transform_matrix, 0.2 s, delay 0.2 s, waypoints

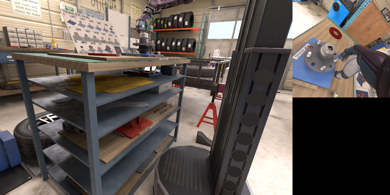R 467 -224 1024, 0 1 -100, 41 91 0, 41, tips 13 12 105, 20 65 106, 5 65 106, -8 34 56, -18 32 50. Base. Camera 131 707 891, 28 -91 -30, -95 -31 5
matrix: -0.912 0.411 -0.001 0.467 0.411 0.912 0.005 -0.224 0.003 0.004 -1.000 1.024; gripper: 0.041; thumb: 0.013 0.012 0.105; index: 0.020 0.065 0.106; middle: 0.005 0.065 0.106; ring: -0.008 0.034 0.056; little: -0.018 0.032 0.050
base: 0.000 0.000 0.000

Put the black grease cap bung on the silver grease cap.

matrix: -0.748 0.664 0.002 0.504 0.663 0.748 -0.003 -0.289 -0.004 -0.001 -1.000 0.985; gripper: 0.038; thumb: 0.013 0.014 0.105; ring: -0.008 0.034 0.055; little: -0.018 0.033 0.049
